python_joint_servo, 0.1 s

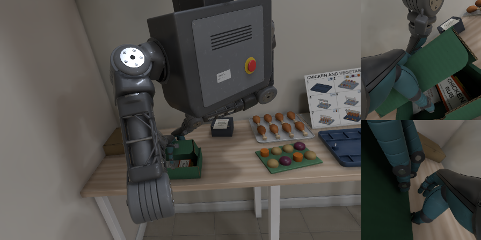R joints 14 30 -70 110 -13 -62 61, 363 -9 57, 8 2 -100, 94 32 8, 54, tips 20 11 125, 24 80 125, 6 80 125, -10 40 66. L joints -40 19 -19 130 22 -38 -28, 277 74 107, 19 -17 -97, -70 66 -25, 91, tips 14 5 125, 21 -101 125, 4 -101 125, -13 -99 121. Torso joints 625. Base. Camera -523 441 680, 79 -44 -42, -55 -82 -18
right.servo_j([0.242, 0.517, -1.224, 1.916, -0.228, -1.090, 1.072])
right.gripper.move(0.054)
right.move_thumb(0.020, 0.011, 0.125)
right.move_index(0.024, 0.080, 0.125)
right.move_middle(0.006, 0.080, 0.125)
right.move_ring(-0.010, 0.040, 0.066)
left.servo_j([-0.695, 0.326, -0.336, 2.267, 0.390, -0.662, -0.487])
left.gripper.move(0.091)
left.move_thumb(0.014, 0.005, 0.125)
left.move_index(0.021, -0.101, 0.125)
left.move_middle(0.004, -0.101, 0.125)
left.move_ring(-0.013, -0.099, 0.121)
torso.move(0.625)
base.move(0.000, 0.000, 0.000)

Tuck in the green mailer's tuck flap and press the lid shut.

right.servo_j([0.240, 0.512, -1.223, 1.914, -0.235, -1.097, 1.076])
right.gripper.move(0.052)
right.move_thumb(0.015, 0.013, 0.125)
left.servo_j([-0.808, 0.499, -0.312, 2.290, 0.549, -0.384, -0.533])
left.gripper.move(0.096)
left.move_thumb(0.014, 0.008, 0.124)
left.move_index(0.021, -0.104, 0.125)
left.move_middle(0.004, -0.105, 0.125)
left.move_ring(-0.013, -0.102, 0.121)
